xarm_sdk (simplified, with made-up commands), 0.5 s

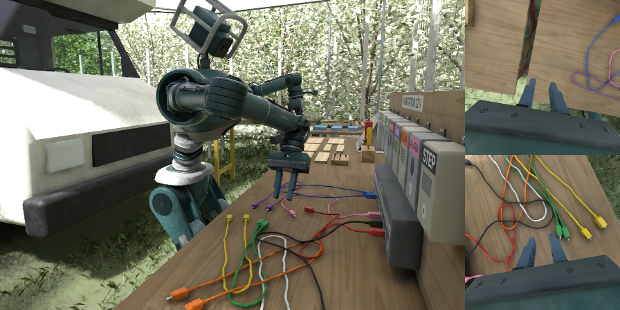R 376 -279 97, -8 -48 -87, -99 17 0, 28. L 339 373 231, 20 -1 -98, -2 -100 0, 28. Base. Camera 530 -1119 368, -33 93 -18, 94 33 -2
right.set_servo_cartesian([376.3, -279.2, 96.9, -179.9, -29.3, -99.8])
right.set_gripper_position(214)
left.set_servo_cartesian([339.1, 373.4, 231.2, 179.8, -11.5, -1.1])
left.set_gripper_position(214)
base.move(0.0, 0.0, 0.0)

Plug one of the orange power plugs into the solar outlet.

right.set_servo_cartesian([353.9, -398.9, 97.5, -179.9, -29.4, -109.7])
left.set_servo_cartesian([339.5, 373.4, 232.1, 179.8, -11.6, -1.1])
base.move(0.1, 0.0, 0.0)
